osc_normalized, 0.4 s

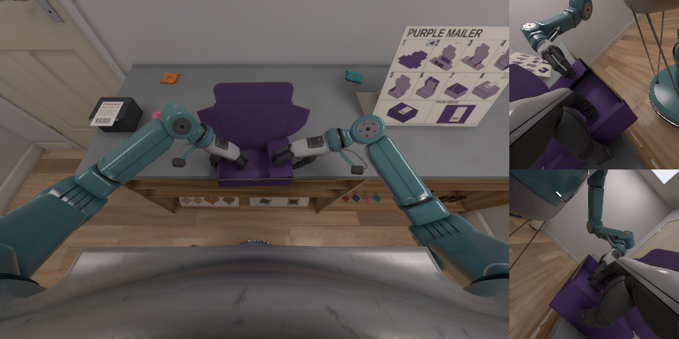R 407 -98 817, 0 39 -92, -2 92 39, 48, tips 15 16 124, 21 78 125, 4 79 126. L 421 87 781, 1 9 -100, -2 100 8, 66, tips 15 -7 124, 21 -88 126, 4 -87 125. Base. Head 0 63. Camera 154 0 1281, 45 0 -89, 0 -100 0

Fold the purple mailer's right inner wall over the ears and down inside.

[0.002, 0.001, -0.059, -0.206, -0.004, -0.012, 0.50, 0.000, 0.049, -0.001, 0.000, -0.029, -0.002, 0.001, -0.010, -0.006, 0.000, 0.000, 0.000, 0.000, 0.000, 0.000, -0.40, 0.000, 0.000, 0.000, 0.002, 0.007, -0.003, 0.000, 0.000, 0.000, 0.000, 0.000, 0.000, 0.000, 0.000]
